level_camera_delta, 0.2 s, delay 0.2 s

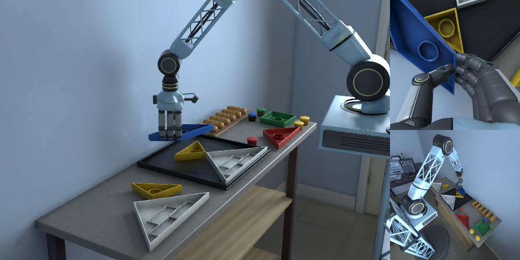R -86 694 1816, 1 100 3, -3 3 -100, 0, tips 0 -12 175, 30 9 178, 0 9 177, -30 10 177. Camera 805, 0 35 94, 100 0 0

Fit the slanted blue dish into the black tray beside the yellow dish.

R470525465500470500501t500524487i500485493m500486494r500486494
